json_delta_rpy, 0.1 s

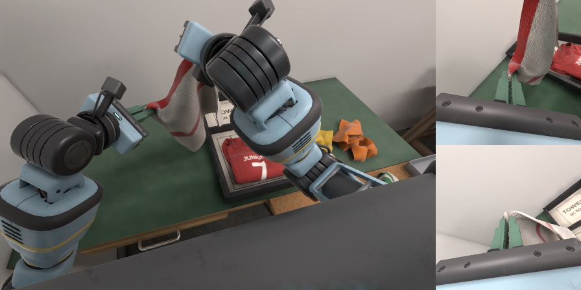R 518 -84 1207, 95 11 -30, -9 -82 -57, 5. L 508 53 1080, 74 -48 -47, -67 -51 -54, 3. Base. Head -15 52. Camera 130 -20 1398, 59 -16 -79, -26 -97 0

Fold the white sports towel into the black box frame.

{"right": {"position": {"x": -1.9, "y": 3.3, "z": -6.7}, "rotation": {"roll": 2.1, "pitch": 0.5, "yaw": -1.3}}, "left": {"position": {"x": -0.8, "y": 13.6, "z": 2.8}, "rotation": {"roll": 2.1, "pitch": -1.0, "yaw": 2.7}, "grip": 0.01}}
